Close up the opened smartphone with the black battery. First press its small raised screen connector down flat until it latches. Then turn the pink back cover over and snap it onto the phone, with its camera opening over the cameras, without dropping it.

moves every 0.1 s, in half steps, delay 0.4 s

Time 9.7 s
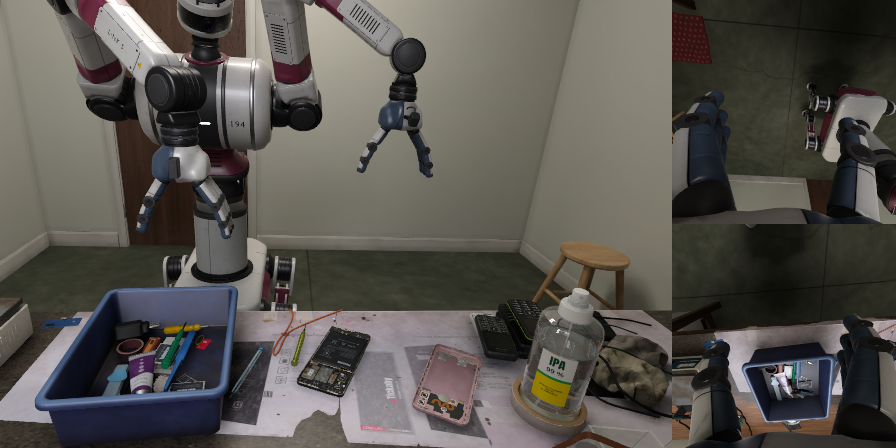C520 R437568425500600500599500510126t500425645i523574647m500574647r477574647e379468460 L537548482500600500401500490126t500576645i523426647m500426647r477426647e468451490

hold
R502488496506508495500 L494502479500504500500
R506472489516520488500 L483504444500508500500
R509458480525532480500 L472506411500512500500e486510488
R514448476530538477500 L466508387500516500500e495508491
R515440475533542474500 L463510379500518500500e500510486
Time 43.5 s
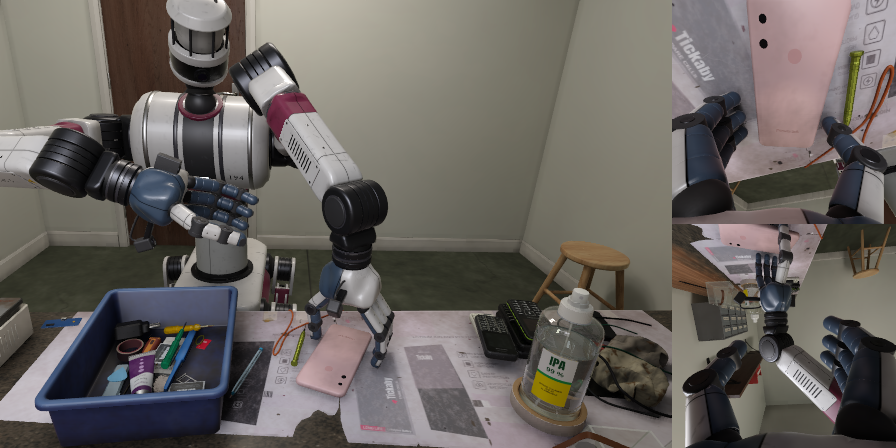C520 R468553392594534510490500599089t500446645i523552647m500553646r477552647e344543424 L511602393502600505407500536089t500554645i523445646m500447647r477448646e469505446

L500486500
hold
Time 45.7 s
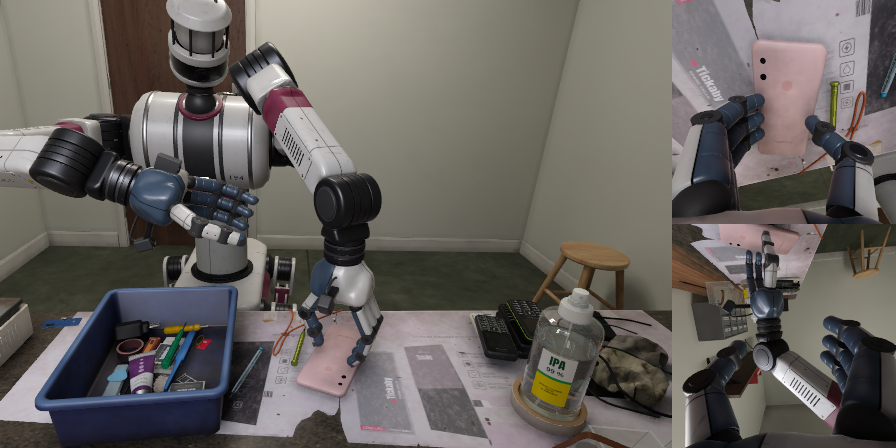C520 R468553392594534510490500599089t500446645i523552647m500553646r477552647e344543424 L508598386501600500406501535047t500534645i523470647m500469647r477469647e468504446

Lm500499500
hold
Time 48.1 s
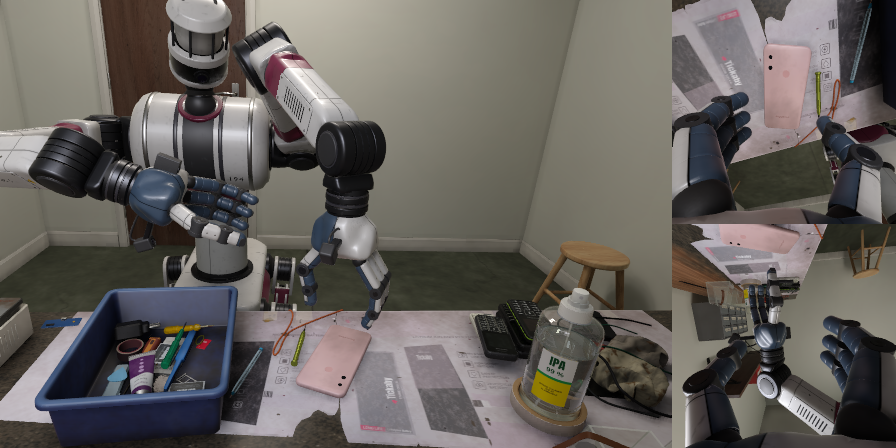C520 R468553392594534510490500599089t500446645i523552647m500553646r477552647e344543423 L507578386501600499406501534078t500548645i523453647m500453647r477453647e469496452

hold
hold
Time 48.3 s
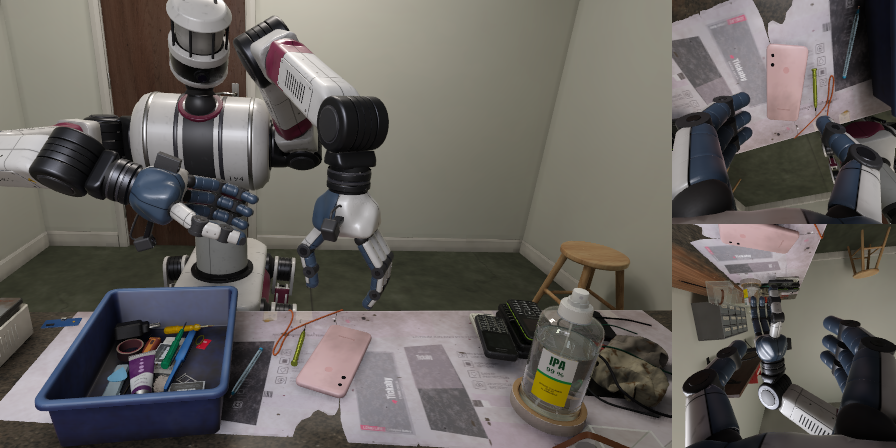C520 R468553392594534510490500599089t500446645i523552647m500553646r477552647e344543423 L507572387501600499406501534077t500548645i523454647m500454647r477454647e469493454

hold
hold
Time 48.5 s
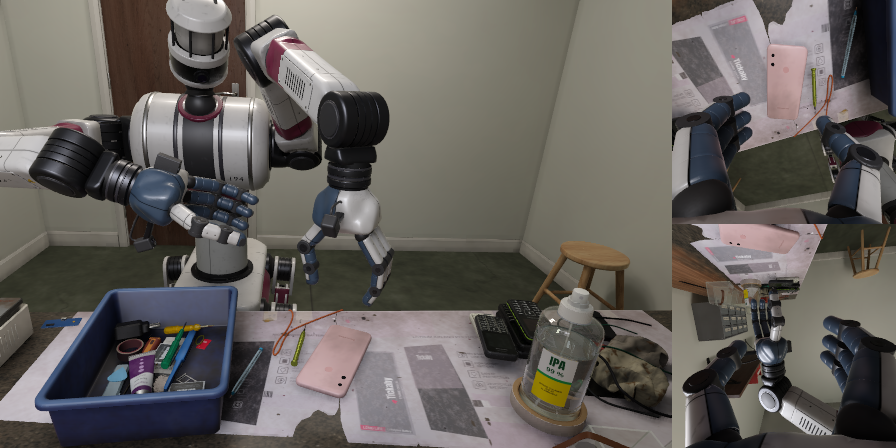C520 R468553392594534510490500599089t500446645i523552647m500553646r477552647e344543423 L507571387501600500406501534076t500548645i523454647m500454647r477454647e469493454

hold
hold
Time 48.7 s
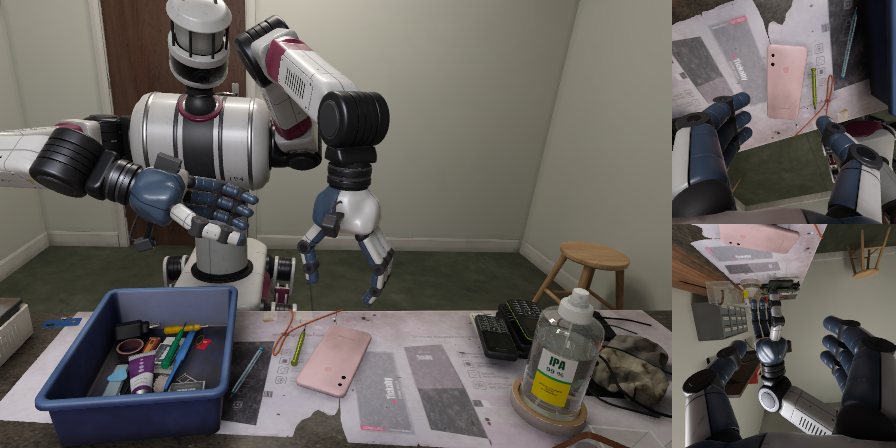C520 R468553392594534510490500599089t500446645i523552647m500553646r477552647e344543423 L507571387501600500406501534076t500548645i523454647m500454647r477454647e469493454

hold
hold
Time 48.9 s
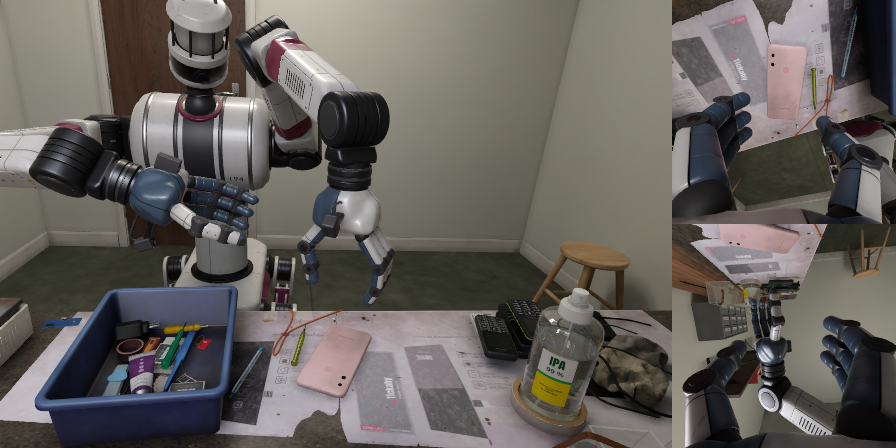C520 R468553392594534510490500599089t500446645i523552647m500553646r477552647e344543423 L507571387501600500406501534076t500548645i523454647m500454647r477454647e469493454

hold
hold
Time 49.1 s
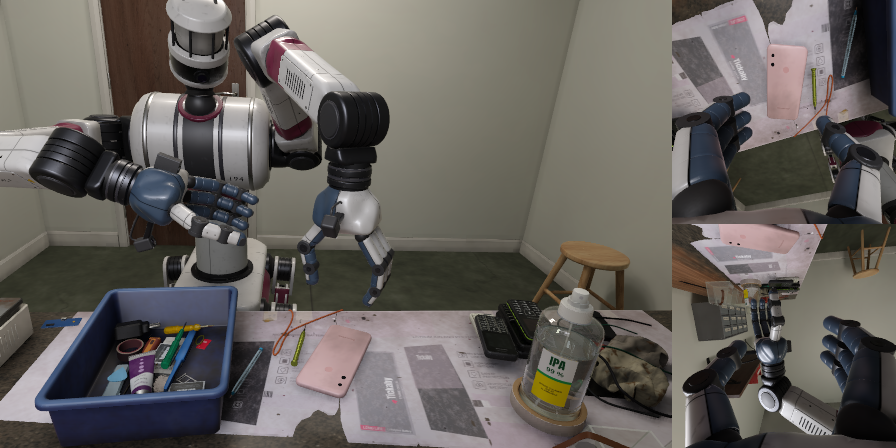C520 R468553392594534510490500599089t500446645i523552647m500553646r477552647e344543423 L507571387501600500406501534076t500548645i523454647m500454647r477454647e469493454

hold
hold
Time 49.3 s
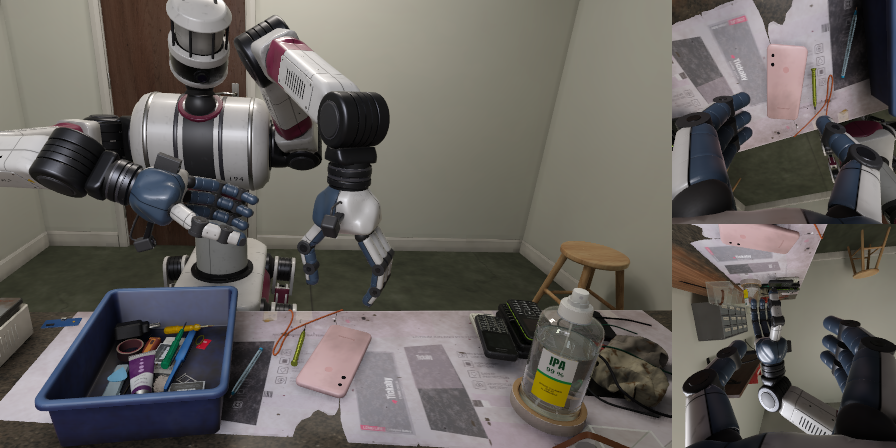C520 R468553392594534510490500599089t500446645i523552647m500553646r477552647e344543423 L507571387501600500406501534076t500548645i523454647m500454647r477454647e469493454

done
